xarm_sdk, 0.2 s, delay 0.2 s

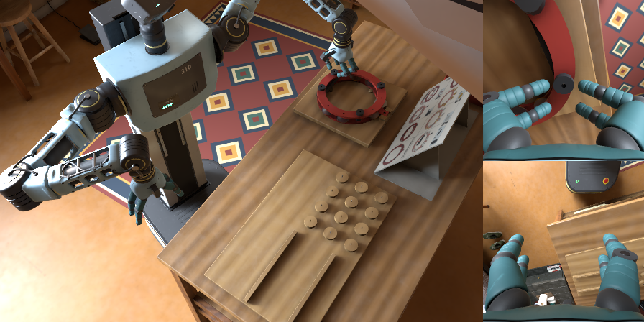R 355 -240 214, 0 0 -100, 0 100 0, 112, tips 19 -66 131, 19 66 131, -19 66 131, -19 -66 131. L 227 592 57, 1 -1 -100, -100 8 -1, 34, tips 19 25 109, 19 -25 109, -19 -25 109, -19 25 109. Base. Camera 1030 -386 1248, -49 31 -81, 62 78 -7
right.set_servo_cartesian([355.1, -240.4, 214.0, -179.9, -0.1, -180.0])
right.set_gripper_position(850)
right.move_thumb(18.6, -65.9, 131.1)
right.move_index(18.6, 65.7, 131.2)
right.move_middle(-18.6, 65.7, 131.2)
right.move_ring(-18.6, -65.7, 131.2)
left.set_servo_cartesian([226.9, 591.8, 57.5, -179.5, -0.4, -94.9])
left.set_gripper_position(256)
left.move_thumb(18.5, 25.1, 109.4)
left.move_index(18.6, -24.7, 109.3)
left.move_middle(-18.6, -24.7, 109.4)
left.move_ring(-18.6, 24.9, 109.1)
base.move(0.0, 0.0, 0.0)

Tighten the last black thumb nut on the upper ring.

right.set_servo_cartesian([355.2, -240.4, 214.0, -180.0, 0.0, -180.0])
right.move_thumb(18.6, -65.8, 131.2)
left.set_servo_cartesian([209.2, 581.7, 56.9, -179.6, -0.3, -27.5])
left.set_gripper_position(254)
left.move_thumb(18.5, 25.0, 108.6)
left.move_index(18.6, -25.2, 109.2)
left.move_middle(-18.6, -24.7, 109.5)
left.move_ring(-18.6, 25.2, 109.2)
base.move(-0.1, -0.1, 0.0)
